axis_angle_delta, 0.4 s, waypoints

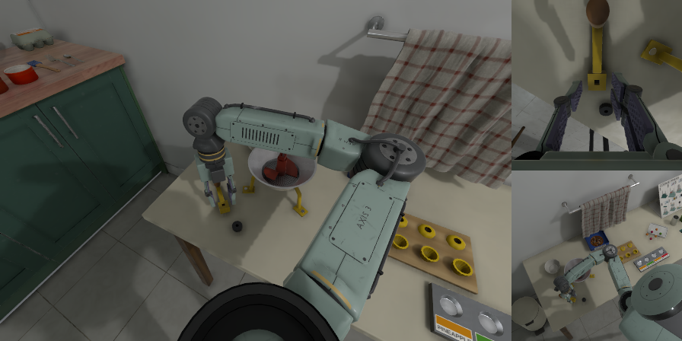R 592 108 52, -13 -5 -99, 36 -93 0, 43. Base. Camera 235 2 555, 68 2 -73, 3 -100 0

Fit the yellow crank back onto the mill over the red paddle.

position: -0.3 -0.2 -2.8; rotation: 0.20 -0.17 -0.97 0.1; gripper: 1.9
base: 0.0 0.0 0.0
